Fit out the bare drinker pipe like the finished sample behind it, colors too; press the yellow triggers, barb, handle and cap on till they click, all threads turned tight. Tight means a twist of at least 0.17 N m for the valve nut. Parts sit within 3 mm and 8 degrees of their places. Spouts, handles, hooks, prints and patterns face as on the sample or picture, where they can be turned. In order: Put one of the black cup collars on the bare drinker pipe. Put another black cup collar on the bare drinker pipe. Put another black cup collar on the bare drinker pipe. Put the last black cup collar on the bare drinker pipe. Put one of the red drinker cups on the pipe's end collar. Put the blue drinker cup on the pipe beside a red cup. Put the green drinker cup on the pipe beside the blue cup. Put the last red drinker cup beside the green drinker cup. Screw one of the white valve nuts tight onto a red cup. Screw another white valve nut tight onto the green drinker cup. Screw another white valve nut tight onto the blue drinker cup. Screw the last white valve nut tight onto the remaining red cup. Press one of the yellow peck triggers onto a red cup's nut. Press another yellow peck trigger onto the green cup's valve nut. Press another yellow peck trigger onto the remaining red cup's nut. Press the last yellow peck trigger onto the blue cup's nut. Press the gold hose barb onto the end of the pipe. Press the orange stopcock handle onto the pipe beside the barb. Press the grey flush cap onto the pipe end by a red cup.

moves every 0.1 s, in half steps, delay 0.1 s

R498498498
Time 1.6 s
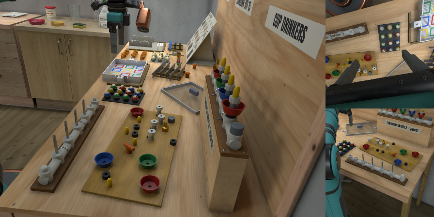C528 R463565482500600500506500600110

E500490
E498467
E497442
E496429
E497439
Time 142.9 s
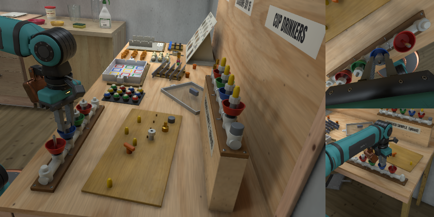C528 R438602401500600500452500412024

R497498500500626500500
R497498500500630500500
R497498501500630500500
R499498502500630500500
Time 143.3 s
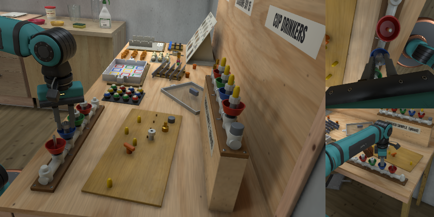C528 R437602401500600500405500469024

R500498502500630500500
R500498500500630500500
R500498500500630500500
R500498500500630500500
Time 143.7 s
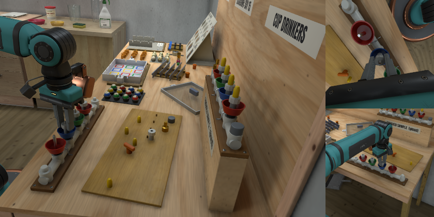C528 R437602401500600500413500550024

R500498500500630500500
R500498500500630500500
R500498500501630498500
R500498500500630498500
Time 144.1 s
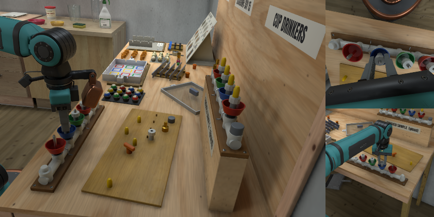C528 R437602401500600500479500598024

R500498500500630498500
R500498500500630500500
R502498499499630498500
R502496499499630498500
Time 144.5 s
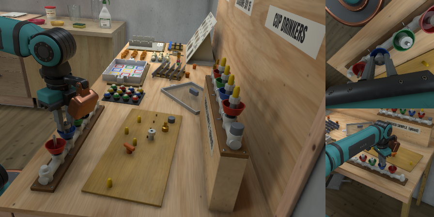C528 R437602401500600500558500582024

R501496499499630499500
R501496498498630499500
R501496498498630499500
R500496498498630500500
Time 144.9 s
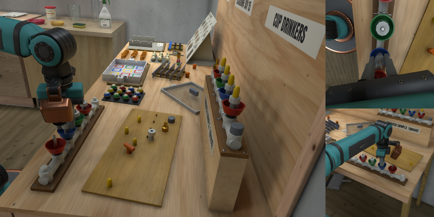C528 R437602401500600500599500512024

R500496498498630500500
R499496498498632501500
R499496498498632501500
R499496498500628500500
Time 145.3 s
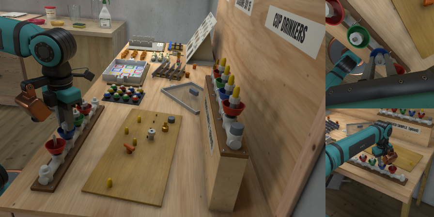C528 R437602401500600500575500434024

R498496499500610500500
R498496499500588500500
R498496499500554500500
hold
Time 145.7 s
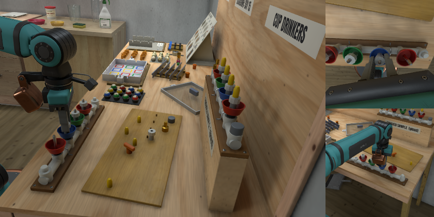C528 R438602401500600500513500401024

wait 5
R498494500
hold
hold
R498494500500500500510
hold
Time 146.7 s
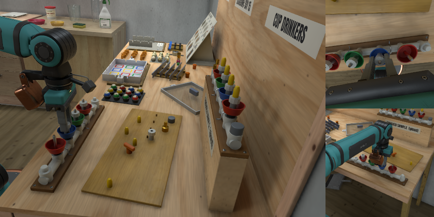C528 R438602401500600500503500400024

hold
hold
R498500500500486500500
R498498500500460500500
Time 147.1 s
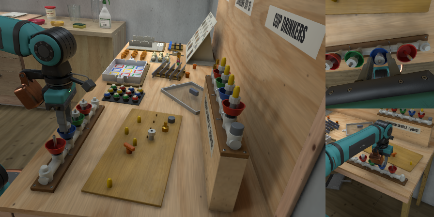C528 R438602401500600500503500400034

R498498500500426500500
R498498500500396500500
R498498501500378500500
R497498501498372499500
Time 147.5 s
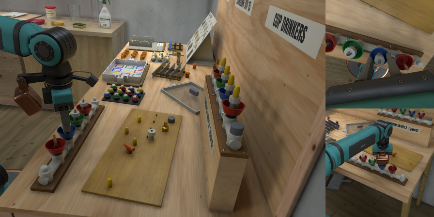C528 R438602401500600500550500414034

R499498502498370499500
R499498501500370500500
R498498501500370500500
R497498499500370500500
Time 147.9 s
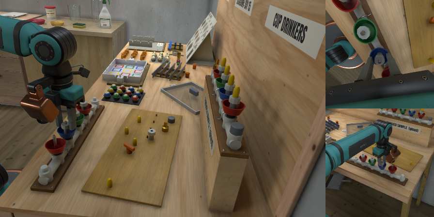C528 R438602401500600500598500479034

R498498498500370498500
R498498500500370500500
R497498501500370500500
R497498501500370500500
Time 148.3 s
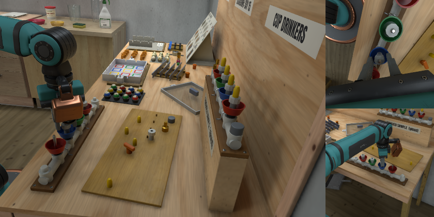C528 R438602401500600500581500558034

R497498500501370499500
R497498500502370499500
R498498501500370500500
R500498500500370500500
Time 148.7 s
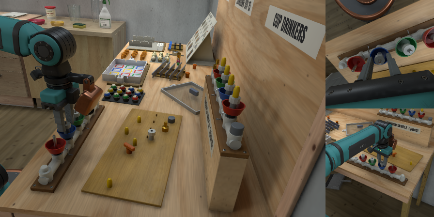C528 R437602401500600500511500599034

R500498500500370500500
R498498500500370500500
R497498501500370500500
R497498500500370500500
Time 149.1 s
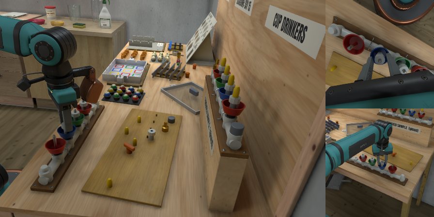C528 R438602401500600500434500575034

R497500500501370501500
R497500499501370502500
R498498501500370500500
R500498500500370500500
